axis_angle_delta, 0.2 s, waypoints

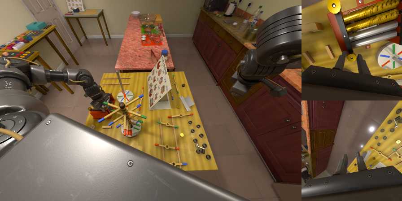R 547 -222 419, 41 -29 -86, -81 32 -49, 26. L 361 494 113, 1 0 -100, 100 -10 1, 33. Base. Head 22 54. Camera 118 28 759, 55 22 -81, 37 -93 0

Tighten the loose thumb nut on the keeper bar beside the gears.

right position: 0.0 0.0 0.0
left position: -0.1 0.0 0.0; rotation: 0.00 0.00 1.00 30.0
base: 0.0 0.0 0.0
head: -0.1 0.0
